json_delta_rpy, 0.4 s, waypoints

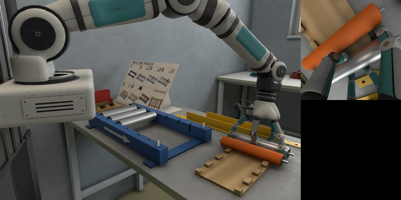R 700 0 33, -19 -10 -98, 86 46 -21, 44, tips 0 -20 150, 86 -28 146, 19 30 149, -19 30 149, -86 -28 146. Base. Camera 167 -577 378, 25 94 -26, 97 -26 -2

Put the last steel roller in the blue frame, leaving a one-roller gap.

{"arm": {"position": {"x": 1.2, "y": 0.7, "z": 6.8}, "rotation": {"roll": 0.0, "pitch": -0.1, "yaw": 0.0}, "grip": 0.19, "thumb": {"thumb_x": 0.0, "thumb_y": 21.0, "thumb_z": -12.0}, "index": {"index_x": -0.3, "index_y": 0.2, "index_z": 0.1}, "middle": {"middle_x": -3.7, "middle_y": -9.9, "middle_z": -2.5}, "ring": {"ring_x": 2.8, "ring_y": -9.8, "ring_z": -2.5}, "little": {"little_x": 0.3, "little_y": 0.2, "little_z": 0.1}}, "base": {"forward": 0.1, "left": 0.0, "turn_left": 0.0}}
